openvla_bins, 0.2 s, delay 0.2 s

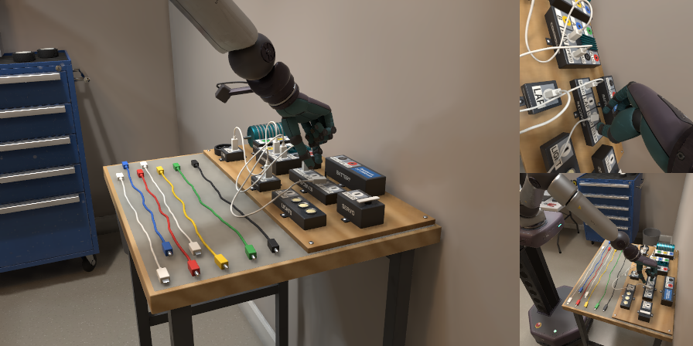R 101 -26 918, 32 94 13, 53 -29 80, 9, tips 14 30 124, 15 65 126, 7 43 74, -10 40 66, -22 39 60. Base. Camera 1190, -2 -94 -34

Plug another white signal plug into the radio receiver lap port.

126 129 127 123 112 106 24 128 128 128 128 128 128 128 128 128 128 128 128 128 128 128 128 128 128
